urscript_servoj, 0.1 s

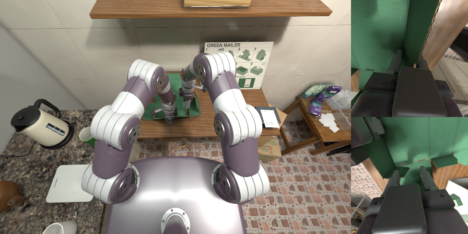R joints -15 49 14 79 -1 39 -77, 514 -67 89, -1 -1 -100, 100 5 -1, 56. L joints -23 45 25 90 1 20 -62, 426 36 20, -1 0 -100, -99 -10 1, 42. Torso joints 843. Base. Head 0 60. Camera 10 0 792, 50 0 -87, 0 -100 0
servoj([-0.2674, 0.8465, 0.2437, 1.3820, -0.0185, 0.6820, -1.3387]) # right
rq_move(102) # right
servoj([-0.3961, 0.7909, 0.4423, 1.5675, 0.0096, 0.3521, -1.0799]) # left
rq_move(142) # left
set_torso([0.843])
set_base([0.000, 0.000, 0.0000])
set_head([-0.0007, 1.0482])

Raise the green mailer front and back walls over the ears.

servoj([-0.2652, 0.8493, 0.2581, 1.3934, -0.0127, 0.6448, -1.3453]) # right
rq_move(101) # right
servoj([-0.3892, 0.8327, 0.4379, 1.5271, 0.0011, 0.3477, -1.0790]) # left
rq_move(234) # left
set_base([0.000, 0.000, 0.0004])
